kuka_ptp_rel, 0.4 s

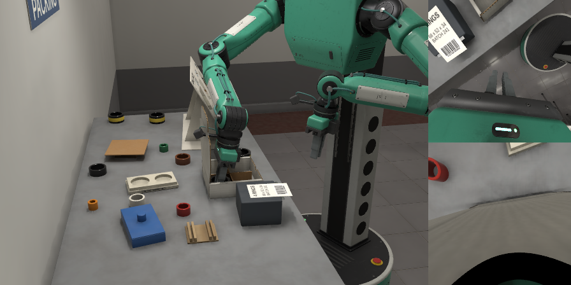R joints 69 -5 -97 57 63 -76 96, 645 101 831, 18 -10 -98, -45 -89 1, 18. L joints 28 62 -42 127 63 -90 -21, 442 300 940, 8 -9 -99, -95 -30 -5, 12. Torso joints 724. Base. Camera 1413 1152 1494, -54 -75 -38, -81 59 -2

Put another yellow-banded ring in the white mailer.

R: PTP_REL {A1 4.61, A2 2.66, A3 1.47, A4 9.01, A5 2.36, A6 -5.05, A7 2.76}
R: GRIP(15.4)
